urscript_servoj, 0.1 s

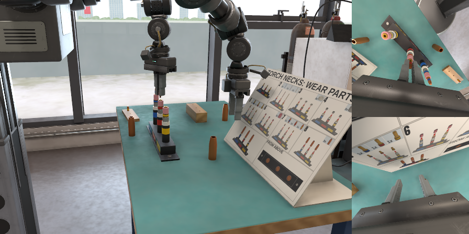R joints 95 4 -128 58 -59 22 -25, 641 -142 132, 0 0 -100, -9 -100 0, 45. L joints 99 -2 -108 105 -70 4 52, 419 -8 186, 0 0 -100, -57 82 0, 9. Torso joints 834. Base. Camera 240 -972 414, 23 92 -31, 97 -24 1
servoj([1.6514, 0.0630, -2.2306, 1.0198, -1.0312, 0.3920, -0.4371]) # right
rq_move(150) # right
servoj([1.7285, -0.0434, -1.8841, 1.8395, -1.2183, 0.0676, 0.9001]) # left
rq_move(234) # left
set_torso([0.834])
set_base([0.000, 0.000, 0.0000])

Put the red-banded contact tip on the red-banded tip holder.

servoj([1.6492, 0.0633, -2.2310, 1.0198, -1.0293, 0.3897, -0.4370]) # right
servoj([1.7303, -0.0471, -1.8920, 1.8390, -1.2110, 0.0659, 1.3913]) # left
rq_move(240) # left
set_torso([0.835])
set_base([0.000, 0.000, -0.0001])
